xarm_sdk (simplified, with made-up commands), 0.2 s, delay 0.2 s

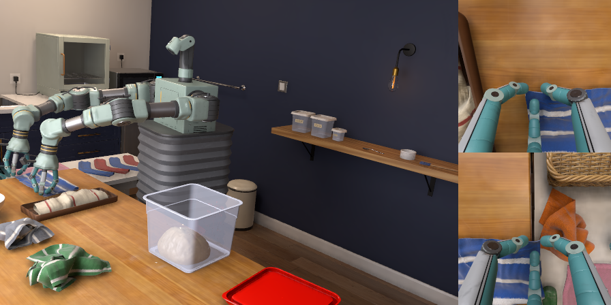R 703 -232 924, 18 3 -98, -35 -93 -9, 24, tips 0 -20 146, 17 10 146, -17 10 147. L 663 35 922, 18 3 -98, 62 -78 9, 24, tips 0 20 147, 17 -10 146, -18 -11 146. Base. Camera 1128 1793 1579, -59 -77 -25, -80 59 9
right.set_servo_cartesian([702.6, -232.0, 923.5, -174.8, -9.1, -21.4])
right.set_gripper_position(142)
right.move_thumb(0.0, -20.3, 146.4)
right.move_index(17.0, 10.1, 146.2)
right.move_middle(-16.9, 10.0, 146.6)
left.set_servo_cartesian([663.0, 35.0, 922.5, 174.6, -9.0, 39.7])
left.set_gripper_position(146)
left.move_thumb(0.0, 20.2, 146.6)
left.move_index(17.3, -10.1, 146.4)
left.move_middle(-17.6, -10.5, 146.3)
base.move(0.0, 0.0, 0.0)

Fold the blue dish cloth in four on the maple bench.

right.set_servo_cartesian([724.2, -227.0, 932.6, -173.1, -11.9, -21.6])
right.set_gripper_position(169)
right.move_thumb(0.0, -22.7, 146.4)
right.move_index(19.5, 11.2, 146.2)
right.move_middle(-19.5, 11.4, 146.6)
left.set_servo_cartesian([684.8, 37.6, 932.4, 172.9, -11.8, 40.0])
left.set_gripper_position(171)
left.move_thumb(0.0, 22.4, 146.6)
left.move_index(19.8, -11.4, 146.4)
left.move_middle(-19.3, -11.1, 146.3)
base.move(0.0, -0.1, 0.0)
